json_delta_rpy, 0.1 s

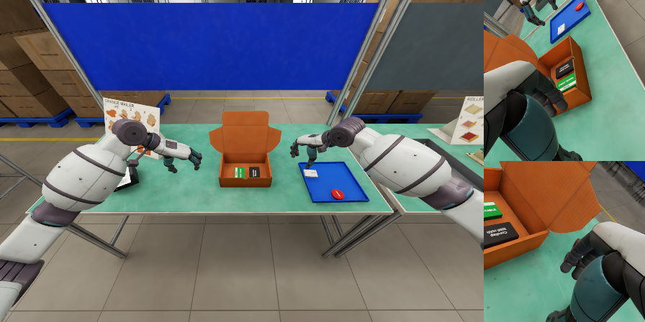R 718 -284 153, 1 -1 -100, 88 47 0, 65, tips 22 15 153, 30 100 155, 5 100 154. L 648 245 172, 17 4 -98, -26 97 -1, 70, tips 21 -13 153, 30 -104 155, 6 -103 154. Base. Head 0 45. Camera 172 0 689, 71 0 -71, 0 -100 0

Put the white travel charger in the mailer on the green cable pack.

{"right": {"position": {"x": 2.1, "y": -22.8, "z": -5.2}, "rotation": {"roll": -0.1, "pitch": 0.0, "yaw": -6.7}}}
